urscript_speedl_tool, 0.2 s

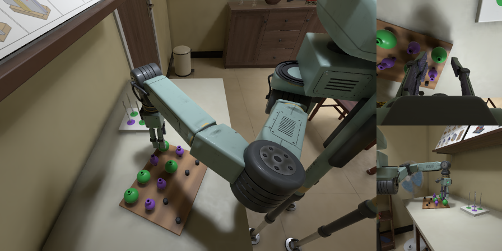R -121 493 414, 0 100 0, 11 0 99, 55. Base. Camera 583, -3 72 69, 100 4 0

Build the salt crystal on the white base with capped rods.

speedl(in_tool([0.001, 0.000, 0.012, 0.00, 0.00, 0.00]), a=5)
rq_move(138)
set_base([0.000, 0.000, 0.00])
